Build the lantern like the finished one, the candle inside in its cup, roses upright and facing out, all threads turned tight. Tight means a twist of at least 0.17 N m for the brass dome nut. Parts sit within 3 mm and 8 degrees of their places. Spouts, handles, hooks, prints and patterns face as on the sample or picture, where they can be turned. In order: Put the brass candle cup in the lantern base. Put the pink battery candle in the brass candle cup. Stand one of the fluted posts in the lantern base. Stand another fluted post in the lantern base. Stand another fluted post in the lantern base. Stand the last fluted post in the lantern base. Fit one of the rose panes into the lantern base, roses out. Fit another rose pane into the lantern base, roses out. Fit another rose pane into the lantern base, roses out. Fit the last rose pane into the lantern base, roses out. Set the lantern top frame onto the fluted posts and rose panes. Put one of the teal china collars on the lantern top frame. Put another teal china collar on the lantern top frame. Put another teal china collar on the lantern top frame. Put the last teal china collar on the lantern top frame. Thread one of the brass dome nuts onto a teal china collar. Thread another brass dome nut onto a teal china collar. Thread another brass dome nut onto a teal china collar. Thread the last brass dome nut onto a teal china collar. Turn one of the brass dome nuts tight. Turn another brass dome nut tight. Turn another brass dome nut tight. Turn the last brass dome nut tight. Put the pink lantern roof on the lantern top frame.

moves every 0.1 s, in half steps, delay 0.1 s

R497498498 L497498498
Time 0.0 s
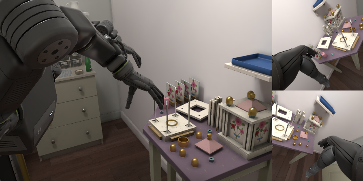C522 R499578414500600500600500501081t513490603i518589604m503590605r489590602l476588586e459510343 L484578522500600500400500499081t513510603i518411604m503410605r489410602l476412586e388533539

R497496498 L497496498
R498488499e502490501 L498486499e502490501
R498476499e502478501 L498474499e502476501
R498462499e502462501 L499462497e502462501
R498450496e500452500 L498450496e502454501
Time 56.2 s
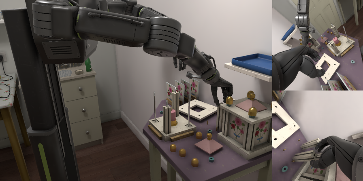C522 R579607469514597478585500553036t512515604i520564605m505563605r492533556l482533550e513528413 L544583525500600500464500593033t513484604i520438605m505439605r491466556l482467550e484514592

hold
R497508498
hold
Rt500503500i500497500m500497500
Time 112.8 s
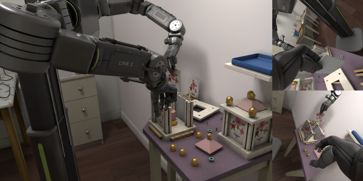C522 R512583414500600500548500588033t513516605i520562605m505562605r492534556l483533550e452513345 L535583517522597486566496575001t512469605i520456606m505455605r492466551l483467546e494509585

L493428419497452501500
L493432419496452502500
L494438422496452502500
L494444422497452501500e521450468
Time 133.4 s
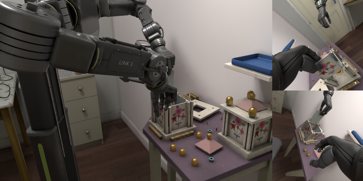C522 R512583414500600500548500588033t513516605i520562605m505562605r492534556l483533550e452513345 L523579487506599488456514589001t512469605i520456605m505455605r492465550l482466546e497513583

Lt500495498
hold
L499500502
L497512501
L497530501
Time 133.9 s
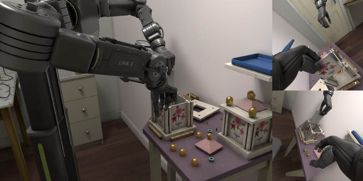C522 R512583414500600500548500588033t513516605i520562605m505562605r492534556l483533550e452513345 L523579487506599488456514589001t512469604i520456605m505455605r492465550l482466546e497513583

L497556501
L497578501
L499594502
L496598502
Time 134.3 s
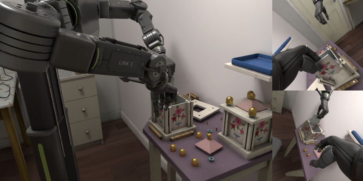C522 R512583414500600500548500588033t513516605i520562605m505562605r492534556l483533550e452513345 L523589487506599488456514589001t512469604i520456605m505455605r492465550l482466546e497519582

L496588502498500499500
L496572502
L497550501
L497532501
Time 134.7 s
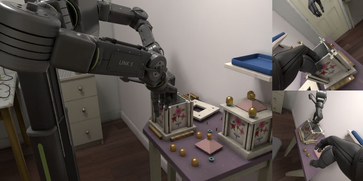C522 R512583414500600500548500588033t513516605i520562605m505562605r492534556l483533550e452513345 L523603487506599487456514589001t512469604i520456605m505455605r492465550l482466546e497529580

hold
hold
hold
hold
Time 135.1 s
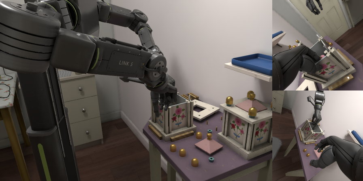C522 R512583414500600500548500588033t513516605i520562605m505562605r492534556l483533550e452513345 L523606487506599487456514589001t512469604i520456605m505455605r492465550l482466546e496532579

Lt500498500i500501500m500501500
Lt499500500i500501500m500501500
Lt500501500i500499500m500499500
Lt500501500i500498500m500498500
Lt500502500i500497500m500497500
Lt500503500i500496500m500496500
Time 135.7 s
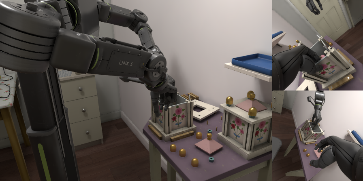C522 R512583414500600500548500588033t513516605i520562605m505562605r492534556l483533550e452513345 L523606487507599487456514589004t512471605i520455605m505453605r492465550l482466546e496532579

Li500494500m500495500r500500502l500500501
Lt501502500m500496500
Ll500500501
Li500498500r500500502l500500501
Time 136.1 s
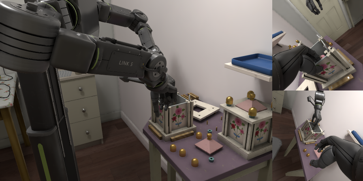C522 R512583414500600500548500588033t513516605i520562605m505562605r492534556l483533550e452513345 L523606487507599487456514589012t512474605i520449605m505448605r492465552l482466546e496532579

L497492501l500500501
L497480501r500500502l500500501
L502456501l500500501e511460505
L509428504r500500501l500500501e513440506
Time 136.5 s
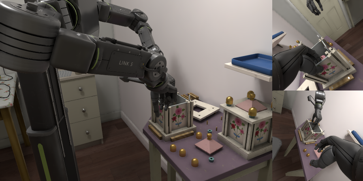C522 R512583414500600500548500588033t513516605i520562605m505562605r492534556l483533550e452513345 L523604487507599487456514589014t513474605i520447605m505448605r492465554l481466548e496532579

L532412509t500505500i500495500m500494500l500500501
L561416516t500511500i500489500m500489500r500501501
L588444522t500516500i500485500m500484500
L609478526502498501500t500518500i500483500m500483500l501501501
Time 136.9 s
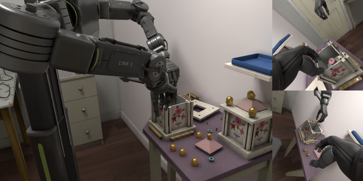C522 R512583414500600500548500588033t513516605i520562605m505562605r492534556l483533550e452513345 L530591489507599487456514589028t513481605i520440605m505440605r492466555l481466549e499520580

L617512529503494502500e548442445
Re506496499 L614542530505490503500e549476439
L607566527508486503500e545514439
L596584525508484503500e533558450
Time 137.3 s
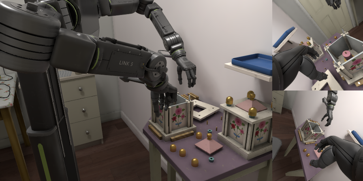C522 R512583414500600500548500588033t513516605i520562605m505562605r492534556l483533550e452513345 L549594493505599489453511588057t512496605i520426605m505426605r492466555l482467550e506509573

L587596521509482504500e520592458
L579604521511482505500
L572608521510482507500
L566606519510482507500
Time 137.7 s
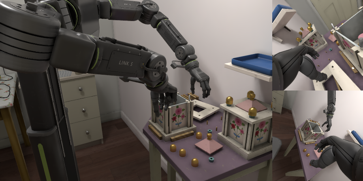C522 R512583414500600500548500588033t513516605i520562605m505562605r492534556l483533550e452512345 L564609497503600496445505583058t512496605i520426605m505426605r492466555l482467550e510521565

L552594515508484505500
L531574511
L513550506
hold
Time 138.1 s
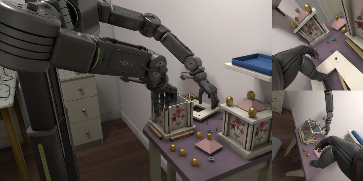C522 R512583414500600500548500588033t513516605i520562605m505562605r492534556l483533550e452512345 L573624499500600500439500579058t512496605i520426605m505426605r492466555l482467550e511536556

L496512502
hold
hold
hold
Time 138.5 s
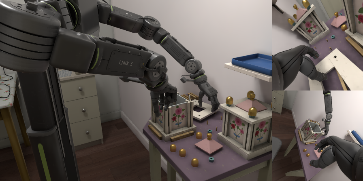C522 R512583414500600500548500588033t513516605i520562605m505562605r492534556l483533550e452512345 L573626499500600500438500579058t512496605i520426605m505426605r492466555l482467550e511539554

hold
hold
hold
L496498502
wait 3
L497506501
L497514501
L497524501500498500500
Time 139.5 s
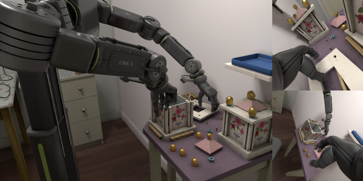C522 R512583414500600500548500588033t513516605i520562605m505562605r492534556l483533550e452512345 L573626499500600500438500579058t512496605i520426605m505426605r492466555l482467550e511539554

L497528501
L497528501
L497522501
hold
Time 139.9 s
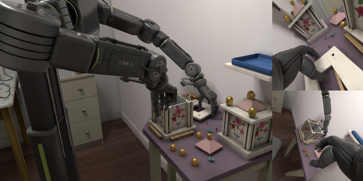C522 R512583414500600500548500588033t513516605i520562605m505562605r492534556l483533550e452512345 L573631499500600500438500578058t512496605i520426605m505426605r492466555l482467550e510543552

hold
hold
L497500501t500498500i500503500m500503500
Lt500493500i500509500m500508500
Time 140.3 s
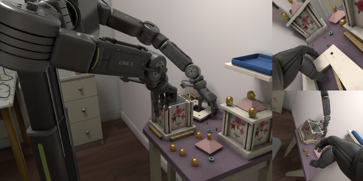C522 R512583414500600500548500588033t513516605i520562605m505562605r492534556l483533550e452512345 L573633499500600500438500578058t512496605i520426605m505426605r492466555l482467550e509545551

Lt500489500i500512500m500512500
Lt500489500i500512500m500512500
Lt500490500i500499500m500505500
Lt500495499i500502500m500502499
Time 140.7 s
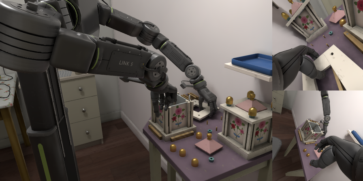C522 R512583414500600500548500588033t513516605i520562605m505562605r492534556l483533550e452512345 L573633499500600500438500578041t512489605i520435606m505435606r492466555l482467550e509545551

Lt502481496i499509498m500508497r500500498l500500499
Lt503470491i498517496m500515494l500500498
L497496501t503468490i498518496m500517494r500500497l501500498
L497482501t503466489i498519495m499519494l501499498
L497464501r500500498l501499498
L497430501r500500498l500500498e519436526
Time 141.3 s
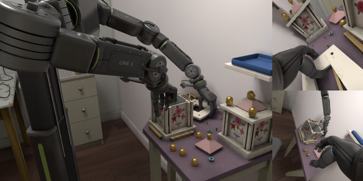C522 R512583414500600500548500588033t513516605i520562605m505562605r492534556l483533550e452512345 L573632499500600500438500578038t513487605i519436605m505436605r492466552l483467547e509545551

L497398501r500500498l500500498e522408536
L494374498e520390539
L487364494500502500500t502467489i499518496m500517495r500500498l500500498e510388540
L477360485500504500500e503388535
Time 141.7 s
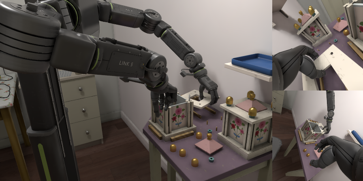C522 R512583414500600500548500588033t513516605i520562605m505562605r492534556l483533550e452513345 L573616499501600500438500578038t513487605i519437605m504437605r492466550l482466545e512532557

L465362473499506502500t502468490i499517496m500516495r500499498l500499499e499394528
Re504504501 L449374457501510503500
L432388443501512503500t501469491i499516496m500515495l500499499
L417410429502516501500t501470491r500499499l500499499e495450508
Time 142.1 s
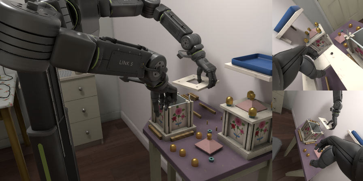C522 R512583414500600500548500588033t513516605i520562605m505562605r492534556l483533550e452512345 L567594494500600500441501581038t513487605i520437605m505437605r492466548l482466543e513513562

L407428420500518500500t501470492i499516497
L399452413500518500500t502471492i499515497
L396476408499518502500
L395502405499520502500r499499499
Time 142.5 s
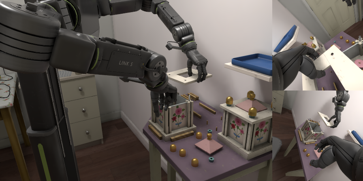C522 R512583414500600500548500588033t513516605i520562605m505562605r492534556l483533550e452513345 L552583481501600500449500586038t512488604i520437605m505437605r492465547l482465543e512506562

L397522409499520502500t503472493m500514496
L415536425500516500500i498514497
L437542447500512500500
L462538470
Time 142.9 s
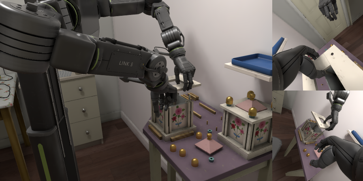C522 R512583414500600500548500588033t513516605i520562605m505562605r492534556l483533550e452513345 L537587466500600500458500591038t512488605i520437605m506437605r491464547l482465543e516510555

L482530488e505522484
L492516497e503510492
Le502504494
hold
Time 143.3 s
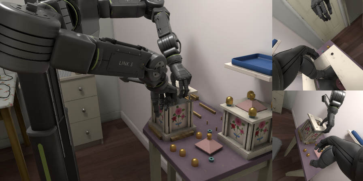C522 R512583414500600500548500588033t513516605i520562605m505562605r492534556l483533550e452513345 L534592463500600500460500592038t512488605i520437605m506437605r491464547l482465543e517515552

Lt503471492m499514495
hold
hold
Lt503469491i498516496m499515495
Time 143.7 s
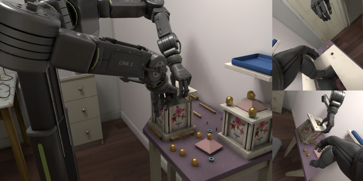C522 R512583414500600500548500588033t513516605i520562605m505562605r492534556l483533550e452512345 L534592463500600500460500592038t513488605i520437605m505437605r491464547l482465543e517515552

Lt502468491
L498498503
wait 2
L499500502
L500504500501500503500
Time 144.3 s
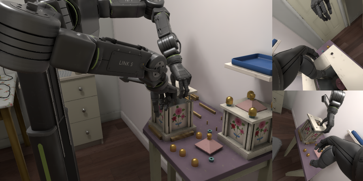C522 R512583414500600500548500588033t513516605i520562605m505562605r492534556l483533550e452512345 L534592463500600500460500592038t513488605i519437605m505437605r491464547l482465543e517515552

L500508500502502504500
L500510500
L499512502
L497512501
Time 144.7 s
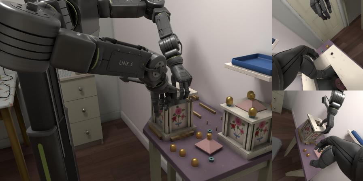C522 R512583414500600500548500588033t513516605i520562605m505562605r492534556l483533550e452512345 L534593463498600501460499592038t513488605i519437605m505437605r491464547l482465543e517515551

L497512501
L497512501
L498512503
L498512503
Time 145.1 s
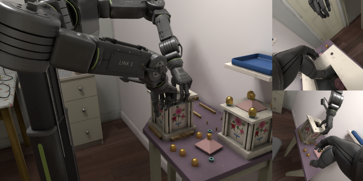C522 R512583414500600500548500588033t513516605i520562605m505562605r492534556l483533550e452512345 L534596463498600501461499592038t513488605i519437605m505437605r491464547l482465543e517517550

L499512502
L497512501
L497512501
L496512502
